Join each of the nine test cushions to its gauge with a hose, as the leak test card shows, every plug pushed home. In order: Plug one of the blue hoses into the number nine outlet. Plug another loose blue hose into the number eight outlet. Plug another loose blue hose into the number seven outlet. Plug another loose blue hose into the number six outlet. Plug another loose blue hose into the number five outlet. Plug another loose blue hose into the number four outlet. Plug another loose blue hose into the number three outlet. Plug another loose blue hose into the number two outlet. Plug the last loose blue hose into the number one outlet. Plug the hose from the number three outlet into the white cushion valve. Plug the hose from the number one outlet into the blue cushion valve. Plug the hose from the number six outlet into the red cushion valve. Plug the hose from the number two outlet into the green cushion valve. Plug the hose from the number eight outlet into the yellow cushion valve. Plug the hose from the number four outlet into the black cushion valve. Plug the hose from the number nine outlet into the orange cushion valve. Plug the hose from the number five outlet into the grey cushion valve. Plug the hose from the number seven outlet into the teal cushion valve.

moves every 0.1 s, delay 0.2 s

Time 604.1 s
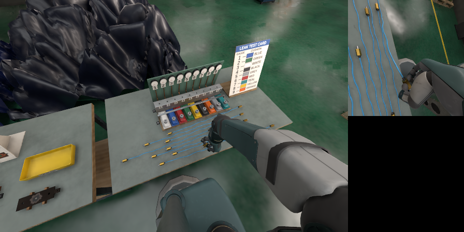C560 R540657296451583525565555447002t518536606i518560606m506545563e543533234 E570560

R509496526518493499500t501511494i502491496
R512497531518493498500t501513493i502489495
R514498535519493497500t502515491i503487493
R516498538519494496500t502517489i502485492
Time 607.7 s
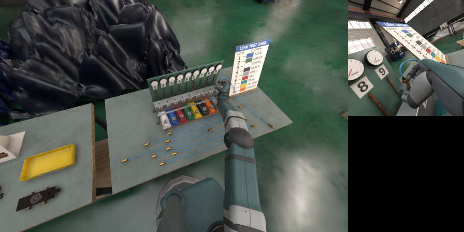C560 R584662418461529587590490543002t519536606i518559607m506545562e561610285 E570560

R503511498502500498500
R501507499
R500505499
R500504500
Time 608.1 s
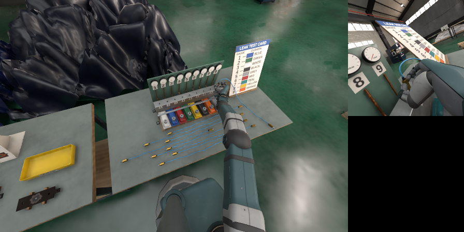C560 R584667418462528588589487543002t519536606i518559607m506545562e562614285 E570560

R500504500
Rt500511494i502491495
Rt500513493i502489494
Rt501515492i503487493
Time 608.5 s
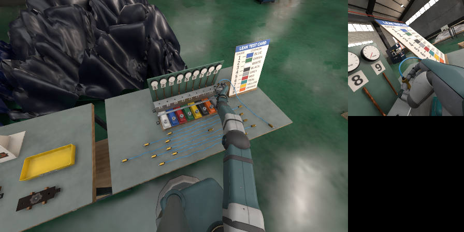C560 R584667418462528588589487543002t520536606i518560606m506545562e562616285 E570560

R500503499500500499500t501518490i503484491
R500504500501500497500t501519488i502483489
R501506501502500495500i499483489
R501510501502500496500
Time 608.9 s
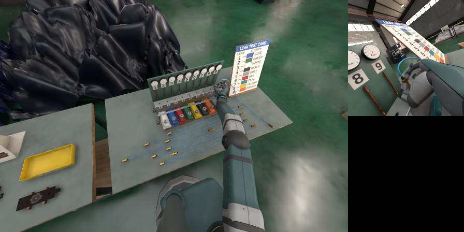C560 R584668418462528588589485543001t520537605i520559607m506545562e562616285 E570560

R500513500501500497500t501519489
R500514499501500498500
R500516499501500498500
hold
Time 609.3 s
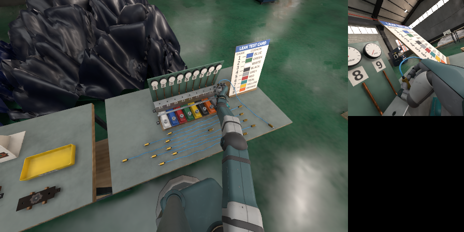C560 R585669419463527589588479543000t521537605i518560607m506545562e562621285 E570560

hold
hold
R500505500
R499501500t499514492i503486492
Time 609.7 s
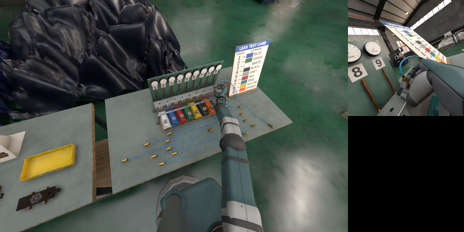C560 R585670419463527589587477543000t523538605i518560607m506545562e562623285 E570560

R499500500t499505498i501495498
Rt500499500i500501500
Rt501497500i500503500
Rt500495501i499504500
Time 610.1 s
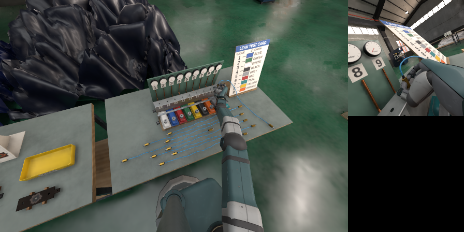C560 R584670418463528589587478543001t522537605i518561607m506545562e562621284 E570560

R500500500t497492502i499504500m500499505
Rt496491502m500498508
Rt495492502m500500507
Rt494494500m500500506
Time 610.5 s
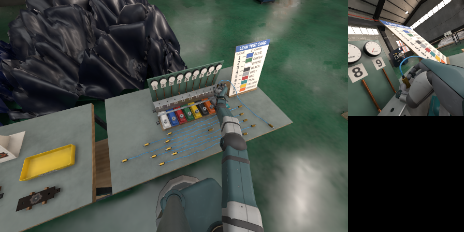C560 R584670418463527589587478543010t522530606i517566607m506544567e562621284 E570560

R500498500t493495500m500500504
R501494497t493496500m500499503
R505491486500501499500t494497499
R510487474499502500500t496499499m500500501
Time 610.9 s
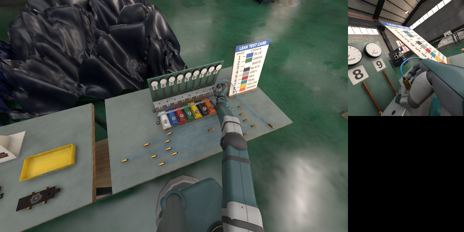C560 R584668418463527589588478543015t517525607i517566607m506544573e562619284 E570560

R511478465498503502500t499501500
R508471462496503505500t503503501i500498501
R501474464492502508500t504504500i500498500
R495482469488502511500t503501499
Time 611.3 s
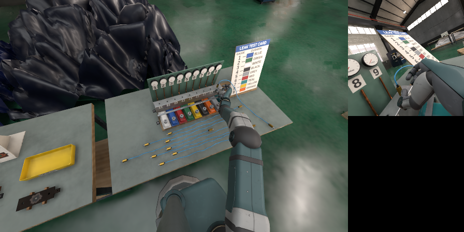C560 R588661405466529589590482540014t514525606i517566608m506543574e564595282 E570560

R491489474486502513500t502507498i501493497m500500498
R489492476485502514500t500501500i500497499m499500500
R489494477485502513500t501506499i501494498m500500498
R489494477485503513500t500499501i499504501m500500501
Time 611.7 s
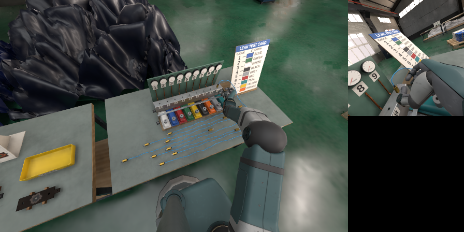C560 R586656393462538584592505539007t517530605i518561606m506543573e562576276 E570560

R489495477485504513500i499504502
R489496476485504512500
R489497476485504512500
R489498477485505512500
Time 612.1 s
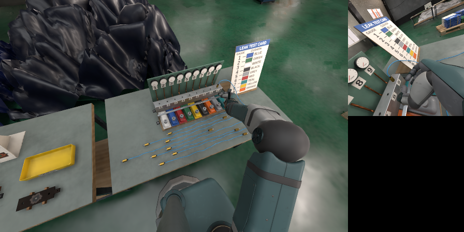C560 R582654383459548578591529531009t517530606i518564608m506543574e560564269 E570560

R489498477485505511500
R489499477485505511500
R489500477484506510500
R489501476484506510500
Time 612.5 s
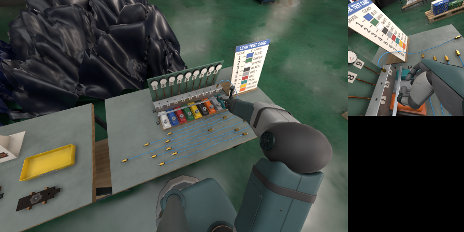C560 R577654373456556570586548516009t517530606i518564608m506543574e558556264 E570560

R489501477484507509500
R490501477484507509500
R490501477484507508500
R489502477484507508500
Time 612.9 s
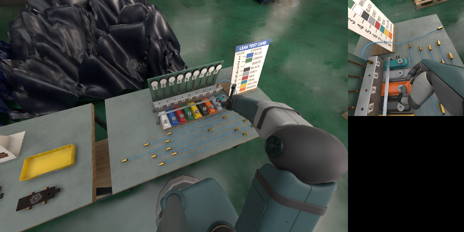C560 R573655363454564561579561495009t517530606i517564608m506543574e556552261 E570560

R489502477483508507500
R489502477483508507500
R489502477483508506500
R489502477483508505500
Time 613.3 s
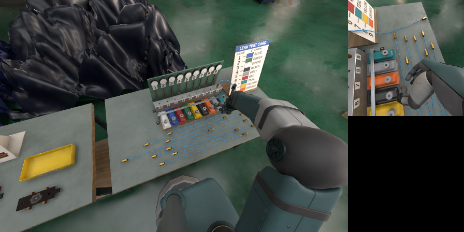C560 R568656352453572551570565472009t517530606i517564608m506543574e555551259 E570560

R489503477483508505500
R489505477482508504500
R489507477482508503500
R489508478482507503500
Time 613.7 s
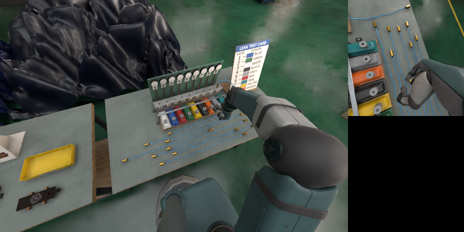C560 R563658341454581536560559446009t517530606i517564608m506543574e553552260 E570560

R489511478482507502500
R489513477482507501500
R489516477482508500500
R490517477482507500500
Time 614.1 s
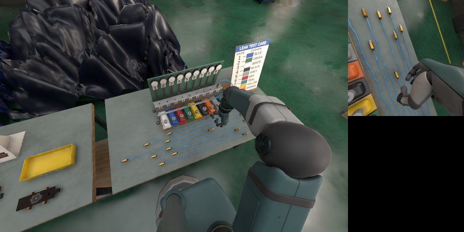C560 R559663332455586522553546429009t517530606i517564608m506543574e552556264 E570560

R490520477482506499500
R490523477482506498500
R489525477482506497500
R490524478483505497500
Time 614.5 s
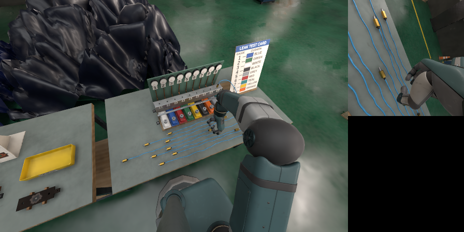C560 R555671322457590504546525415009t517530606i517564608m506543574e551563271 E570560

R493516486489503498500
hold
hold
hold
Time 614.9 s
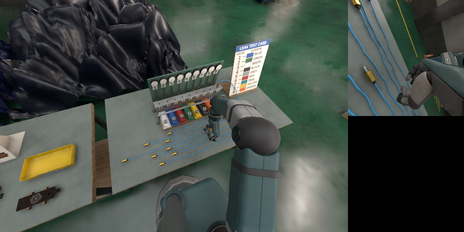C560 R552678315460591491542509410009t517530606i517564608m506543574e550570275 E570560

hold
B495500500
B486500500
B474500500
B464500501
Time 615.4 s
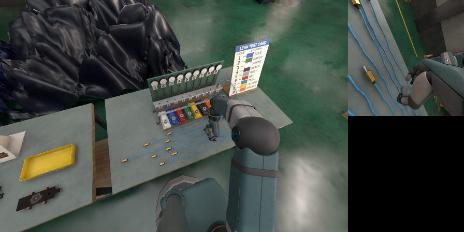C560 R552678315460591491542510410009t517530606i517564608m506543574e549570275 E570560

B455500501
B447500501
B440500501
B435500501
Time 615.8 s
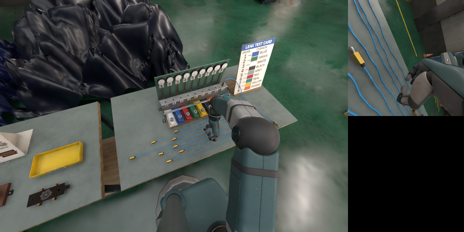C560 R552678315460591491542510410009t517530606i517564608m506543574e547570274 E570560

B432500501
B429500501
R500500499 B429500501
B430500501
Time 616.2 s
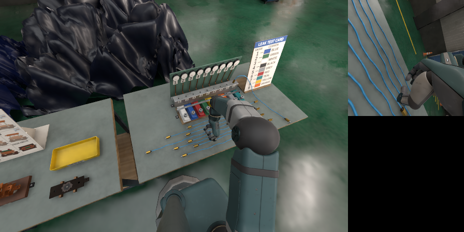C560 R552678315460591491542510410009t517530606i517564608m506543574e546570274 E570560

B433500501
B438500501
B444500501
B452500501
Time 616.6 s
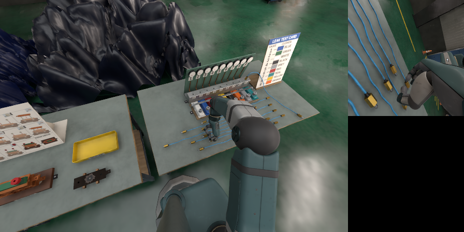C560 R552678315460591491542510410009t517530606i517564608m506543574e547570274 E570560

B460500500
B470500500
B480500500
hold
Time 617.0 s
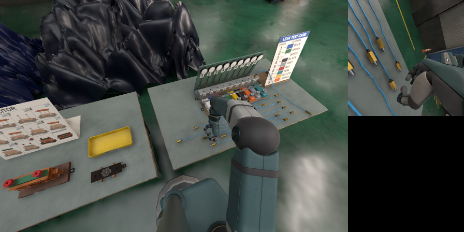C560 R552678315460591491542510410009t517530606i517564608m506543574e549570275 E570560

hold
hold
hold
hold
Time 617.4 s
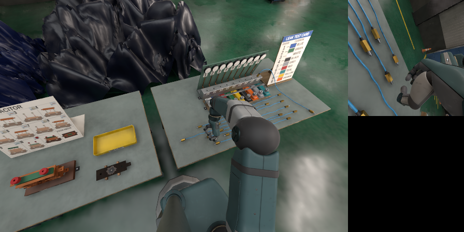C560 R552678315460591491542510410009t517530606i517564608m506543574e550570275 E570560

hold
hold
R507512503500502500500
R514524505500504500500
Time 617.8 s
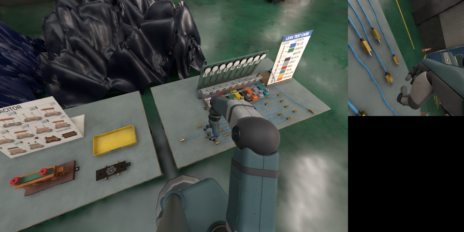C560 R552678315460591491542510410009t517530606i517564608m506543574e550570275 E570560

R516529506499504500500
R512525504500503500500
R506520502
R502515501
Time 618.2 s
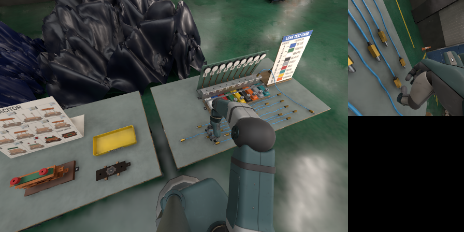C560 R557687317459591492538509408009t517530606i517564608m506543574e554579279 E570560

R500513500
R499514500t500505500i500496500
R500514501i500497502
Ri500499503
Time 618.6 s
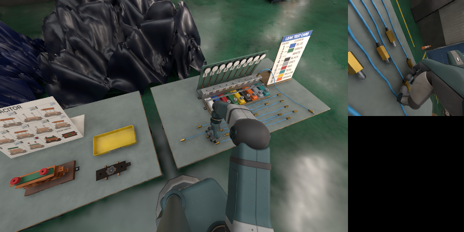C560 R558691318460591493537509407009t517530606i518563605m506543574e555582281 E570560

Rt501499501i499504504
Rt501504498i500497502m500500499
Rt502511494i501490498m500500497
Rt503517491i503485496
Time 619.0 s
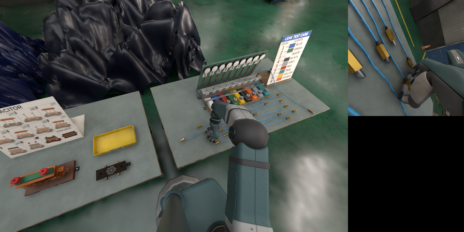C560 R557692318460592493537508407004t517534605i518563603m506543574e554582281 E570560

Ri502486497m500500497
Ri502486497m500500497
R504508502i501485496m500500497
R504503501m500500497
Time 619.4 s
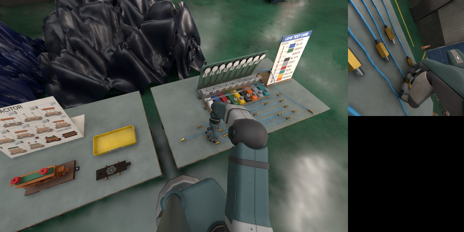C560 R557692318461592492536508407001t518537604i519562602m506543570e554582282 E570560

R504500500t501515491m500500497
R504494500i503484494m500500497
R503482500t501516490i503484493m500500497
R502470500t501516490
